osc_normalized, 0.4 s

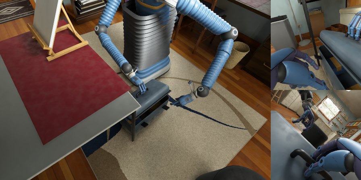R 420 442 387, -3 47 -88, -6 88 47, 4, tips 15 29 145, 25 49 143, 6 46 143, -11 51 139. L 272 673 393, 14 -52 -84, -99 -12 -9, 37, tips 15 -4 144, 15 -78 142, 6 -35 79, -9 -32 70. Camera 937 992 1462, -36 -45 -81, -80 60 3

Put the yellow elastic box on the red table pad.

[0.017, -0.243, 0.055, 0.288, 0.026, 0.009, 1.00, 0.000, 0.000, 0.000, 0.000, 0.000, 0.000, 0.000, 0.000, 0.000, 0.000, 0.000, 0.000, 0.065, -0.052, 0.090, 0.088, 0.001, 0.000, 0.36, 0.000, 0.000, 0.000, 0.000, 0.000, 0.000, 0.000, 0.000, 0.000, 0.000, 0.000, 0.000]
